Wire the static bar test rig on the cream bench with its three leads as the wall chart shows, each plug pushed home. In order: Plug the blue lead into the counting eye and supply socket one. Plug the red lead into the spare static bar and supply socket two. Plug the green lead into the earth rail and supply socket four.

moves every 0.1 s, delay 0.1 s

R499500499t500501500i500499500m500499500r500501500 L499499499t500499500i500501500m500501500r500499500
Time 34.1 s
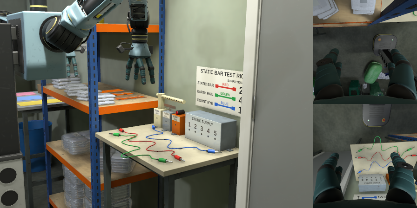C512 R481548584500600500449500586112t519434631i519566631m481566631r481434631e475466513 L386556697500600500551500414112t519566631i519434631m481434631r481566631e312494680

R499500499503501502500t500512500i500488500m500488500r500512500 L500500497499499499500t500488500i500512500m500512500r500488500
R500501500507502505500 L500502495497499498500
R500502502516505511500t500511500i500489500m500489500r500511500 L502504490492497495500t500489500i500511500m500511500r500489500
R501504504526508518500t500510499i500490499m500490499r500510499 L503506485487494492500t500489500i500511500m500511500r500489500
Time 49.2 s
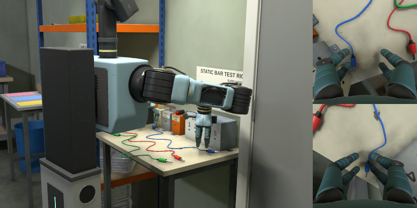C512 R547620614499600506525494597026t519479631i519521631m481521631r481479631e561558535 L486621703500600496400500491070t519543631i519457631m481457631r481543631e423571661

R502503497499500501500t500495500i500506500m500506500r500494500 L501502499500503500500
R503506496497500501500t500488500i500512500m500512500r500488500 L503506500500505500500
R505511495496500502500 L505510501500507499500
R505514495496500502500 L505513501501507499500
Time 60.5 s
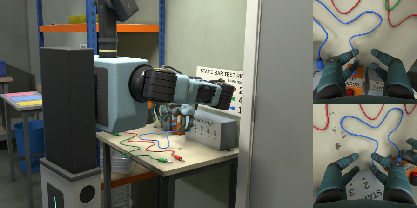C512 R526611643482594528470468590026t518479631i519521631m481521631r481479631e552558552 L501610680498600497427500568026t519521631i519479631m481479631r481521631e430569660

R489503456490537502500 L456504509500463500500
R489504456490537502500e511498483 L456504508500463501500e459498500
R489504456490537502500 L456504508500464501500
R489504456490537502500 L456504508500464501500
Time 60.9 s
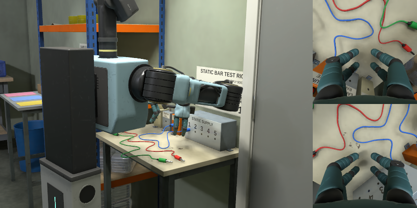C512 R522612629491597523510478597026t518479631i519521631m481521631r481479631e557558545 L486612683499600497405500532026t519521631i519479631m481479631r481521631e415571661

R490505457489536502500 L456504508500463500500
R489505457489536503500 L456504508500463500500
R490506457489537502500 L457505508500463500500
R490507458490536502500 L458506508500464500500
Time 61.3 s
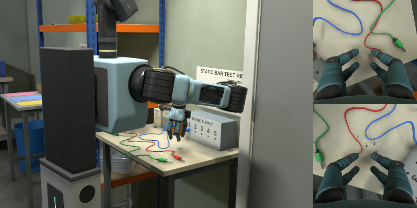C512 R519613615496599515549489587026t518479631i519521631m481521631r481479631e559558540 L472613686501600497401500490026t519521631i519479631m481479631r481521631e401568659

R491510462490534501500e503506490 L462510507500467501500
R492513468492529501500e502507491 L468513506500472501500
R495515478494520501500e501507494 L478515503500481500500
R497515487 L488514502
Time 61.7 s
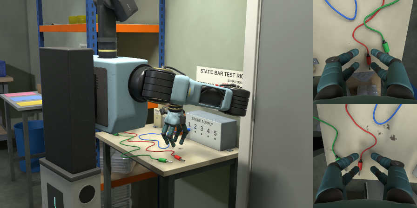C512 R516616602498600505578498562026t518479631i519521631m481521631r481479631e560561536 L459617689502600497412500453026t519521631i519479631m481479631r481521631e389562657

R499510493 L495510500
hold
hold
hold
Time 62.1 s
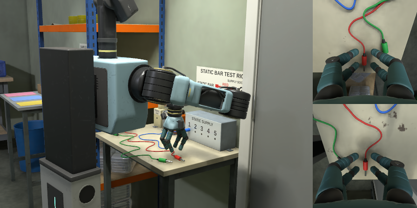C512 R515620599498600503584500555026t518479631i519521631m481521631r481479631e560562535 L456621690502600497416500445026t519521631i519479631m481479631r481521631e387561656

hold
R500500499
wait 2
R501500499
L500499498
hold
R500500499
hold
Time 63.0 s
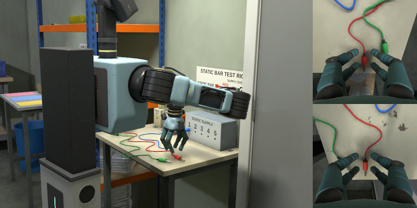C512 R515621599498600503584500555026t518479631i519521631m481521631r481479631e560563535 L456621690502600497416500445026t519521631i519479631m481479631r481521631e387561656

hold
R500504498 L501503498
R501509498 L501508498500500501500
R501515497 L501514498
R501517498 L501516498
R500516498 L501515498
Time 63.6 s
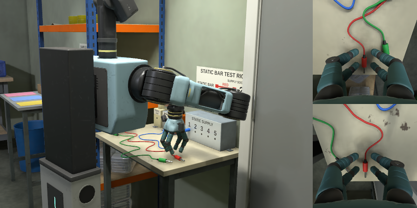C512 R515623599498600502584500555026t518479631i519521631m481521631r481479631e560564535 L456623690502600497416500445026t519521631i519479631m481479631r481521631e387563656

R500512499 L500512498
R500509499501500500500 L500508498
L500505499
R500503499 L500502499
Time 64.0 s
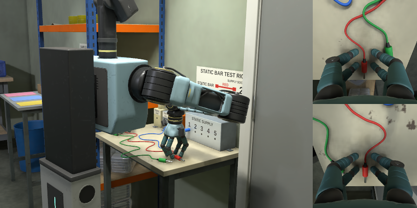C512 R515628599498600503584500555026t518479631i519521631m481521631r481479631e560566534 L456628689501600497416499445026t519521631i519479631m481479631r481521631e388564656

hold
hold
R500501499t500505500i500496500m500496500r500504500 Lt500495500i500505500m500504500r500496500
R500500499 L500499499
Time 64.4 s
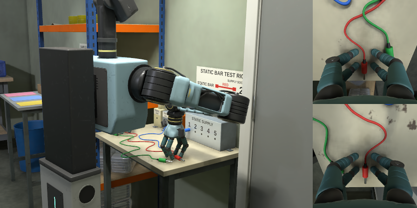C512 R515628599498600503584500555026t518479631i519521631m481521631r481479631e560566534 L456628689502600497416500445026t519521631i519479631m481479631r481521631e388565655

Rt500505500i500496500 Lt500495500i500505500m500504500r500496500
Rt500505500i500496500m500496500r500504500 Lt500495500i500505500m500505500r500496500
Rt500505500i500496500m500496500r500504500 Lt500495500i500505500m500505500r500496500
R500501498t500505500i500496500m500496500r500504500 Lt500495500i500505500r500496500
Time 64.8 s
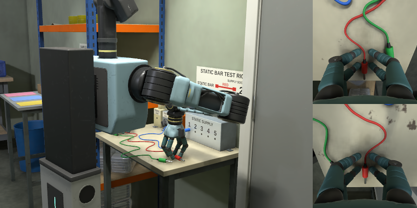C512 R515628599498600503584500555014t518486631i519516631m481518631r481482631e560566534 L457628689502600497416500445013t519514631i519485631m481483631r481517631e388565656

Rt500505500i500496500m500496500r500504500 L499500498t500495500i500505500m500505500r500496500
Rt500505500i500496500m500496500r500504500 Lt500495500i500505500m500499500r500496500
Rt500505500i500496500m500495500r500504500 Lt500495500i500505500m500499500r500501500
Rt500506500i500496500m500501500r500499500 Lt500495500i500505500
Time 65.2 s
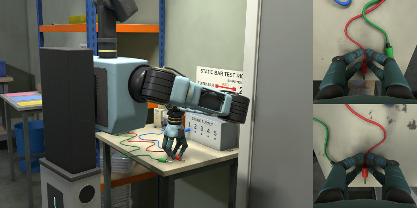C512 R515628599498600503584500555004t518492631i519512631m481515631r481485631e560566534 L456628689502600497416500445002t519508631i519490631m481484631r481514631e388565655

Rt500506500i500496500m500501500r500499500 Lt500494500i500506500
Rt500506500i500495500 Lt500493499i500507499
Rt500503499i500498499m500499500r500501500 Lt500495499i500506499
Rt500515492i500478489m500479491r500521491 Lt500484492i500523488m500520492r500480492
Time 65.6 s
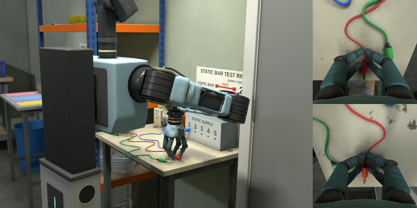C512 R515628599498600503584500555000t518495633i519512632m481516631r481485631e560566534 L456628689502600497416500445000t519506633i519491633m481484631r481515631e388564655

Rt500527481i500462473m500462476r500538476 Lt500473482i500539472m500537478r500463478
R500500499t501534473i500454459m500454462r500545463 L501499499t500465472i500548455m500545463r500455463
R500493499500499500500t501533474 L500493499500501500500
R500484500500496500500m500455463 L501484499500504500500t500468474m500544464r500457464
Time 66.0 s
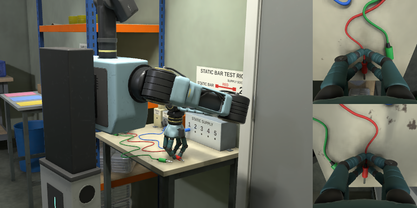C512 R516628599498600503584500555000t518497631i519509631m481514631r481489630e560566534 L456628689502600497416500445000t519503631i519493632m481487630r481511630e388565655

R501473504502486500500i500456461r500542464 L502476501501514501500t500468475i500545457
R501468509503474500500 L504473502501526502500
R501469518504466499500 L508474505501534503500
R501475527504462499500e497482518 L512476509500538504500
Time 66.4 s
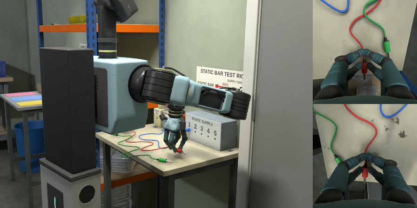C512 R516620601498600505572498569000t519498630i519508630m481513631r481489630e560563535 L457621690500600497408499462000t519503631i519493632m481487631r481511630e389563656

R502483534504461499500t500530476 L516481513500539504500
R502490538504460499500 L519485515501540504500
R503495539505460499500 L521490517501540503500
R503497540505460499500 L522494517501540503500
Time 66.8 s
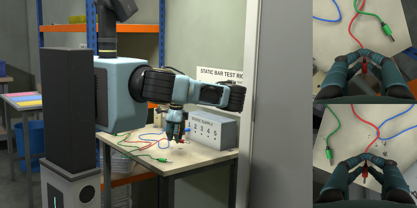C512 R516615612496600507535495594000t519498630i519508630m481513631r481489630e559558541 L462615695495600499400495506000t519503631i519493632m481487631r481511630e397566659

R503498540506460499500 L522497518501540503500
R504498540505460499500 L522499517501540503500
R505500540505460499500 L522500517501540503500
R508502539505460499500 L522502517502539503500
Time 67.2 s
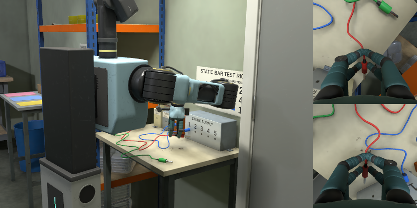C512 R518614626492599510490489599000t519498630i519508630m481513631r481489630e554557550 L470614701492600502414492550000t519503631i519493632m481487631r481511630e407567661

R511505534505463499500 L521504515502537503500
R513507528505468499500e484499517 L520505513502532503500
R514508520504479499500 L517506510501522502500
R513508513 L514506508
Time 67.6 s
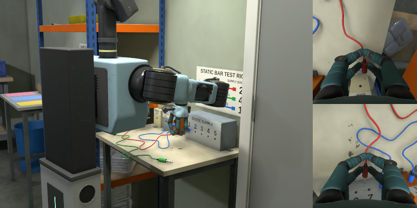C512 R521616638489599511451485586000t519498630i519508630m481513631r481489630e548557557 L477616707490599507440488579000t519503631i519493632m481487631r481511630e416567662

R509506507501496500500
L504502501
hold
R500499498
